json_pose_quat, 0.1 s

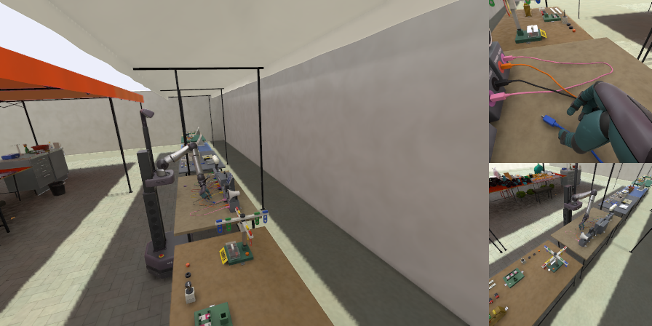R 459 -303 47, 49 -35 -80, -57 -82 0, 15, tips 15 26 124, 15 68 125, 7 44 74, -10 40 66, -21 39 59. Base. Camera 266 -2136 882, 28 92 -27, 95 -31 -5
{"arm": {"position": [0.459, -0.303, 0.047], "rotation": [0.097, 0.905, -0.285, 0.301], "gripper": 0.015, "thumb": [0.015, 0.026, 0.124], "index": [0.015, 0.068, 0.125], "middle": [0.007, 0.044, 0.074], "ring": [-0.010, 0.040, 0.066], "little": [-0.021, 0.039, 0.059]}, "base": [0.000, 0.000, 0.000]}

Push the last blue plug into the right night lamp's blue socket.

{"arm": {"position": [0.460, -0.304, 0.047], "rotation": [0.098, 0.904, -0.289, 0.301], "gripper": 0.014, "middle": [0.007, 0.043, 0.074], "ring": [-0.010, 0.040, 0.065], "little": [-0.021, 0.040, 0.059]}}
